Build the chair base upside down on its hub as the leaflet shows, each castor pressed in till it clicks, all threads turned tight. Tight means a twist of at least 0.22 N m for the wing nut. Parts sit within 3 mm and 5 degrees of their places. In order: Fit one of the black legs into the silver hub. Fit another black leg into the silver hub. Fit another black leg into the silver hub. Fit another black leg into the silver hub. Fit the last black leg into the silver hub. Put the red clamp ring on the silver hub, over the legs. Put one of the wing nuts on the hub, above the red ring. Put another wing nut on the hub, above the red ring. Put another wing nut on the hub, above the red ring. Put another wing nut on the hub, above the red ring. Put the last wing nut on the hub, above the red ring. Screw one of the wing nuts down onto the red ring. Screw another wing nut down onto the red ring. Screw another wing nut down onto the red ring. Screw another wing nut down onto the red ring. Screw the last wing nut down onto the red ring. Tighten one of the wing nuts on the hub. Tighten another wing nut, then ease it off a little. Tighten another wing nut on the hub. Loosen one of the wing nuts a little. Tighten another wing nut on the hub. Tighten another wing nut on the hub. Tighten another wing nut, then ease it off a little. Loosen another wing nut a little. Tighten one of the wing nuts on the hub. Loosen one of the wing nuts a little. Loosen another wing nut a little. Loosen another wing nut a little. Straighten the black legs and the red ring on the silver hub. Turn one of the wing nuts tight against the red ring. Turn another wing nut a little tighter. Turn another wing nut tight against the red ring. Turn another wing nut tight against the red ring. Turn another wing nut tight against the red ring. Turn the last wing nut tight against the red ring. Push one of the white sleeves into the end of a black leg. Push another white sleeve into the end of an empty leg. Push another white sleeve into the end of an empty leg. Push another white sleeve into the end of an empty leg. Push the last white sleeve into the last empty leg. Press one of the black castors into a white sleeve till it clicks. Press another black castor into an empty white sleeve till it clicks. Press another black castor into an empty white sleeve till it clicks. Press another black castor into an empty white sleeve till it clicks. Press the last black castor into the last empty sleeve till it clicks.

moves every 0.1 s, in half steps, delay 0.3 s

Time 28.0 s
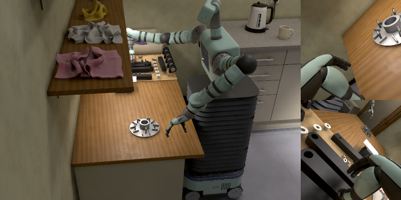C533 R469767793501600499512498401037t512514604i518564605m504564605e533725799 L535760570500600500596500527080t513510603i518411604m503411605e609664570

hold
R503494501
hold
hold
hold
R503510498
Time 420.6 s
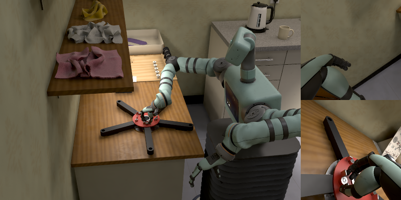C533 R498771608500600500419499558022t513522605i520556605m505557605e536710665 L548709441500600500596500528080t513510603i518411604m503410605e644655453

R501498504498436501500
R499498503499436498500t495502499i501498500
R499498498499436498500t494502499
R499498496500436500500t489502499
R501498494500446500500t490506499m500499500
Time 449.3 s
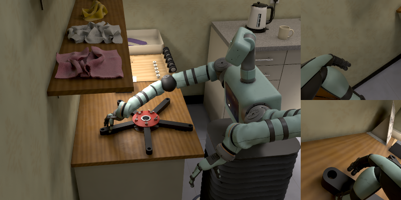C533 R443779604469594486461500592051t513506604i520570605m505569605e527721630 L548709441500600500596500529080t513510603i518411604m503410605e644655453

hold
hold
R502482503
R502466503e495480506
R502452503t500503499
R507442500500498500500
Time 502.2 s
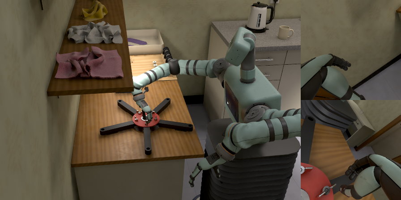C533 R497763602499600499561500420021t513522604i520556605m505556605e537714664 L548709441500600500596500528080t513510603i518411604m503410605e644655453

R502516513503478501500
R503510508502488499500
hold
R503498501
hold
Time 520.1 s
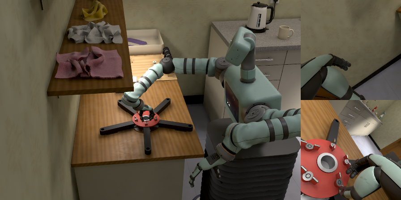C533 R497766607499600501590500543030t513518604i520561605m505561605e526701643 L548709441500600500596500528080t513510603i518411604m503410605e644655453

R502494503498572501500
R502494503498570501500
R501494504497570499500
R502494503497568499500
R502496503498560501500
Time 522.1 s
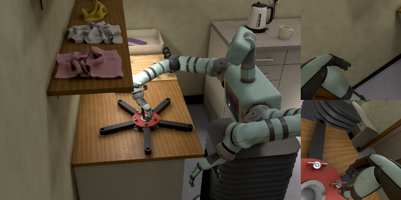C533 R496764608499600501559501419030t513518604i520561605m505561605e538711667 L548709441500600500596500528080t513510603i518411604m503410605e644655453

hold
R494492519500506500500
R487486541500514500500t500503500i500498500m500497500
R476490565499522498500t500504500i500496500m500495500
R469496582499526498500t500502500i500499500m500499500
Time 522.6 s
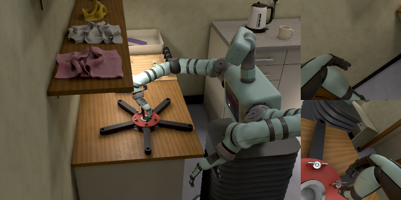C533 R496764609499600501558501419030t513518604i520561605m505561605e539714667 L548709441500600500596500528080t513510603i518411604m503410605e644655453

R470498584500526500500t500506499i500498500m500498499
R473502574500524500500t499500500i500501500m500499500
R480512552500518500500t500504500i500498500m500497500
R490522531501510502500t500499500m500499500
R496514512501504502500t500503500m500499500
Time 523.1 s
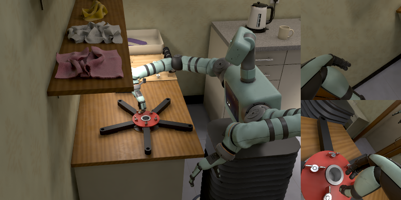C533 R488763628501600500539500408022t513523604i520558605m505557605e543712673 L548709441500600500596500528080t513510603i518411604m503410605e644655453

R499502503t500499500m500501500
hold
hold
R503506501500498500500
R502514499501496502500
R502516499501496502500
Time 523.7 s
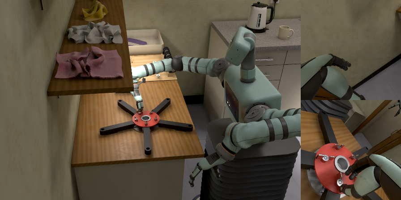C533 R486766634500600500533500405020t513524604i520556605m505556605e544713674 L548709441500600500596500528080t513510603i518411604m503410605e644655453

R502514499500496500500
R502510499
R503506501501496502500
R503502501501478502500
R502498499500458500500
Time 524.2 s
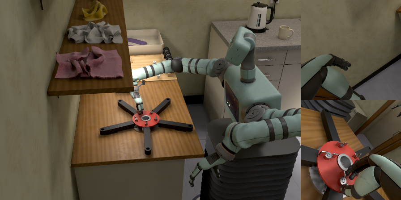C533 R486770634500600500535500406021t513523604i520556605m505556605e544715673 L548709441500600500596500528080t513510603i518411604m503410605e644655453

R501498497500448500500
R501498494500442500500
R502496496502438499500
R502496496503438501500
R504498499503438501500t494507499i501497500m500498500
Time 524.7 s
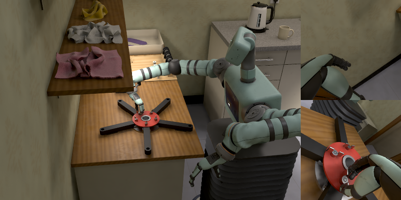C533 R486771633499600500560500420022t514522604i520557605m505556605e539716666 L548709441500600500596500529080t513510603i518411604m503410605e644655453

R507498503500436500500t492511498i501494499m500496499
R508496504500436500500t492514496i502493498m500495498
R506496505503438501500t492512497m500497499
R506498505503450501500t492509498i502494499e489486484
R505496504500464500500e492482491
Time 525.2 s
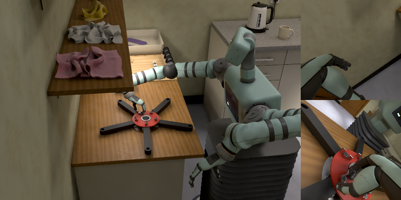C533 R486771632500600500592500460023t522521605i517558606m505555605e532715654 L548709441500600500596500529080t513510603i518411604m503410605e644655453

R502496503500480500500i501495499
R502498503500496500500t496505499m500501500
R502498503500522500500t497502500i500497500m500502501
R501496502500542500500t497498500i501500500m500505501
R501494502500540500500t497493500i500504500m500508501
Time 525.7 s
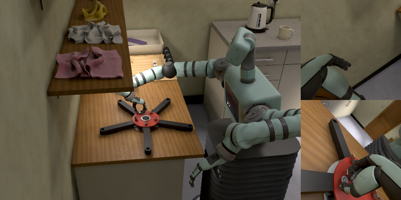C533 R486771633500600500600500505016t517526604i519557605m505552604e530712651 L548709441500600500596500529080t513510603i518411604m503410605e644655454

R501492502501530502500t498492500i500505500
R503484501499518503500
R504478499498508501500i500501500
R503474501499506498500t500499500e501500502
R501474502499508498500e503510501
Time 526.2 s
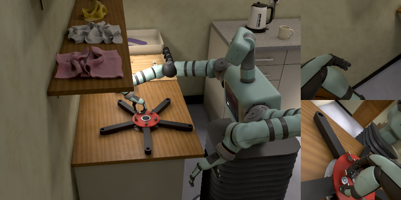C533 R486771633500600501597500477026t513520604i520559605m505559605e531712653 L548709441500600500596500528080t513510603i518411604m503410605e644655454

R501482502500526500500e510510510
R504488502500546500500
R503492505500554500500
R503494505498554501500
R503492505498548501500
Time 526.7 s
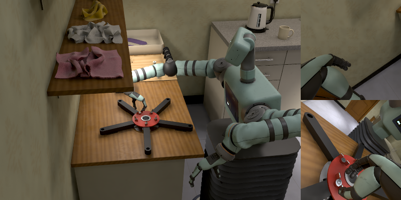C533 R486765633500600501593500464030t513518604i520561605m505561605e532712657 L548709441500600500596500528080t513510603i518411604m503410605e644655454

R502492503498540501500
R501496502500530500500
R503496501500522500500
R504496502498512501500
hold
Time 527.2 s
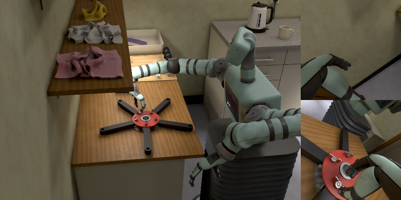C533 R486764634499600501567501426030t513518604i520561605m505561605e538713667 L548709441500600500596500528080t513510603i518411604m503410605e644655453

hold
R496494508500512500500t500497500i500503500m500503500
R487490516500524500500t500491500i500509500m500509500
R480492528500536500500
R474494537500548500500
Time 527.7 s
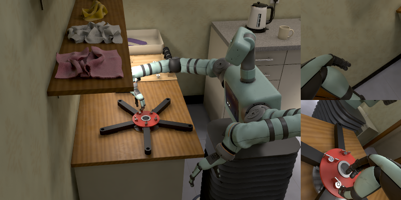C533 R486764634499600500559501419030t513518604i520561605m505561605e540713669 L548709441500600500596500528080t513510603i518411604m503410605e644655453

R466496543500556500500
R464496547500564500500
R463498549501566502500
R462498550499566503500
R461496549499568503500
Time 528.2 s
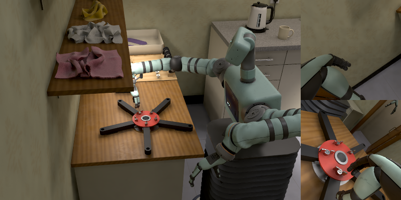C533 R479762642500600501523500403048t512509604i520569605m505569605e542712672 L548709441500600500596500528080t513510603i518411604m503410605e644655453

R462496548501568502500
R462498548501566502500
R466502545499562503500e508490512
R471512539499552503500
R477526530501542502500
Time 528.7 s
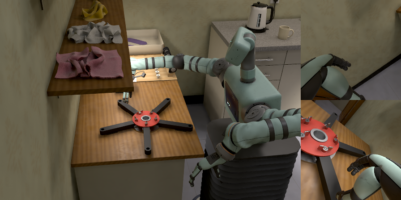C533 R468762656501600500460501408048t513509604i520569605m505570605e547712677 L548709441500600500596500528080t513510603i518411604m503410605e644655453

R487536516501526502500
R495536506501512502500
R499522503500506500500
hold
hold
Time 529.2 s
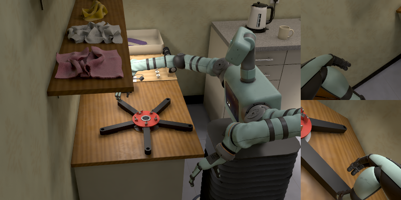C533 R461768665500600500424500434048t513509604i520569605m505570605e548712678 L548709441500600500596500528080t513510603i518411604m503410605e644655453

hold
hold
hold
R502508499501500502500
R502518499
R502520499
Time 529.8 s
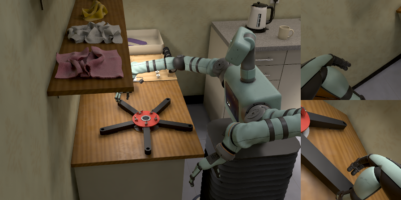C533 R460772666500600500423500436048t513509604i520569605m505570605e548714678 L548709441500600500596500528080t513510603i518411604m503410605e644655453

R502518499
R503514498
R504510499
R508504504
R511500509
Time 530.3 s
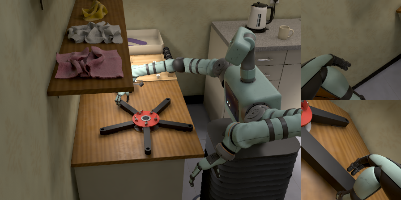C533 R460777665500600500423500437048t513509604i520569605m505570605e547717676 L548709441500600500596500528080t513510603i518411604m503410605e644655453

R511498509
R512496507
R511496505
R509498506
hold
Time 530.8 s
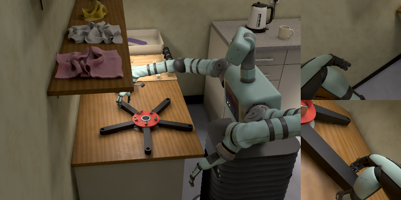C533 R462778667500600500423500436049t513509604i520570605m505570605e549718677 L548709441500600500596500528080t513510603i518411604m503410605e644655453

R508496504i500496500m500496500
hold
R504498502i500495500m500495500
R501498497i500494500m500494500
R497496495i500494500m500494500
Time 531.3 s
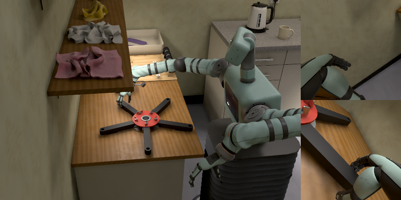C533 R463778667500600500423500437052t513509604i520573605m505573605e550717679 L548709441500600500596500529080t513510603i518411604m503410605e644655453

hold
Ri500496499m500496499
hold
hold
R504498499i500498500
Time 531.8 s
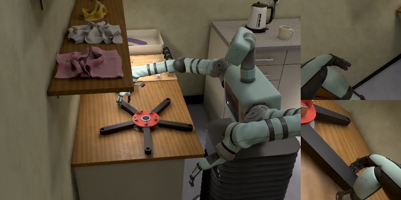C533 R462778667500600500423500437048t512509604i520569605m505569605e549717678 L548709441500600500596500528080t513510603i518411604m503410605e644655453

Rm500498499
R507498503m500499500
R511498505
R512498507i500499500
hold
R508498504i500497501
R508498504i500496501
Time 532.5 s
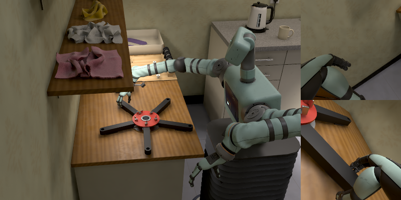C533 R463779667499600500423500437049t512509604i520570605m505570605e550717678 L548709441500600500596500529080t513510603i518411604m503410605e644655453

Ri500495500
Ri500494500
R502498499m500494499
R499498496i500493500
R501498497m501494499
hold
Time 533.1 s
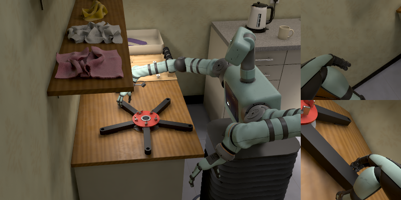C533 R463778667499600500423500437051t512509604i520572606m505572605e550717679 L548709441500600500596500529080t513510603i518411604m503410605e644655453

hold
Rm500497500
Ri499497499
hold
R504498502m500498500
R506496505i500498500
R510496508
R510498508
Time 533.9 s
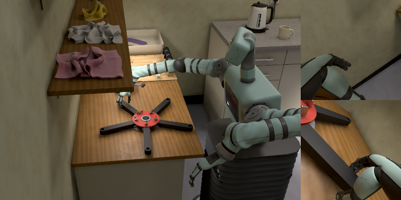C533 R462779667500600500423500437047t512509604i520568605m506568605e550718678 L548709441500600500596500528080t513510603i518411604m503410605e644655453

R509498506m499497499
R509498506
hold
hold
Ri500494500m500494499
